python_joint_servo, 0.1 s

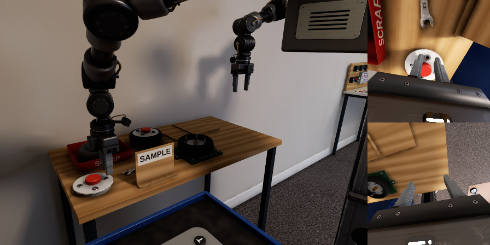R joints 95 44 -116 118 -68 -7 -3, 440 -300 1066, 0 0 -100, -26 -96 0, 70. L joints 74 37 -119 67 -49 2 20, 542 402 894, 0 0 -100, -97 24 0, 27. Torso joints 945. Base. Camera -46 770 1255, 59 -75 -30, -79 -62 1
right.servo_j([1.653, 0.761, -2.024, 2.054, -1.190, -0.126, -0.050])
right.gripper.move(0.070)
left.servo_j([1.294, 0.647, -2.079, 1.161, -0.863, 0.043, 0.350])
left.gripper.move(0.027)
torso.move(0.945)
base.move(0.000, 0.000, 0.000)

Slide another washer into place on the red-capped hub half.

right.servo_j([1.653, 0.760, -2.024, 2.054, -1.191, -0.126, -0.049])
left.servo_j([1.264, 0.687, -1.996, 1.162, -0.910, 0.010, 0.584])
